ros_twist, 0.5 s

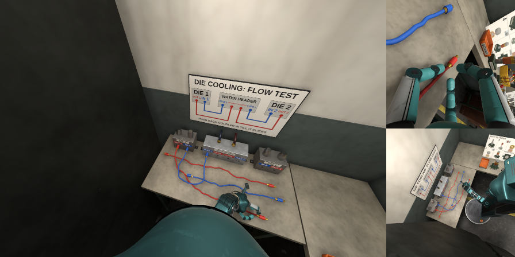R 285 -300 41, -20 -79 -58, -91 -7 41, 29, tips 0 -23 152, 20 11 153, -20 12 152. Base. Camera 109 8 851, 68 7 -73, 10 -99 0

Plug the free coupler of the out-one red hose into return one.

twist: {linear: {x: -0.008, y: -0.029, z: -0.015}, angular: {x: 0.00, y: 0.00, z: -0.03}}
gripper: {position: 0.030}
thumb: {thumb_x: 0.000, thumb_y: 0.000, thumb_z: 0.000}
index: {index_x: 0.000, index_y: 0.000, index_z: 0.000}
middle: {middle_x: 0.000, middle_y: 0.000, middle_z: 0.000}
cmd_vel: {linear: {x: 0.000, y: 0.000}, angular: {z: 0.000}}
